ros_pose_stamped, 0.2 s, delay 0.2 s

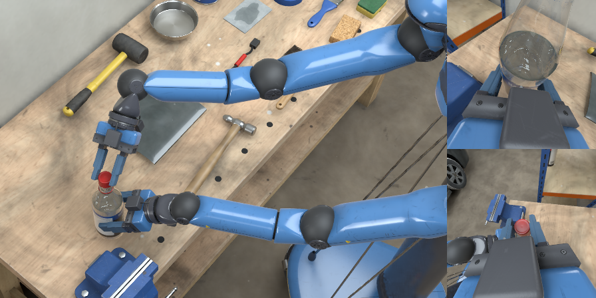R 823 -29 1149, 35 72 -59, 90 -44 0, 34. L 820 -30 971, 82 -27 -51, -31 -95 1, 73. Camera 765 841 2655, -13 -52 -84, -99 12 8
right_pose: {position: {x: 0.8228, y: -0.0287, z: 1.1491}, orientation: {x: -0.757, y: -0.473, z: -0.382, w: 0.240}}
right_gripper: {position: 0.0336}
left_pose: {position: {x: 0.8198, y: -0.0295, z: 0.9715}, orientation: {x: 0.858, y: -0.137, z: 0.488, w: 0.081}}
left_gripper: {position: 0.0726}

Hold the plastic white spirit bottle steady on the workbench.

right_pose: {position: {x: 0.8238, y: -0.0288, z: 1.1405}, orientation: {x: -0.757, y: -0.473, z: -0.382, w: 0.240}}
right_gripper: {position: 0.0004}
left_pose: {position: {x: 0.8198, y: -0.0290, z: 0.9719}, orientation: {x: 0.858, y: -0.137, z: 0.489, w: 0.080}}
left_gripper: {position: 0.0663}
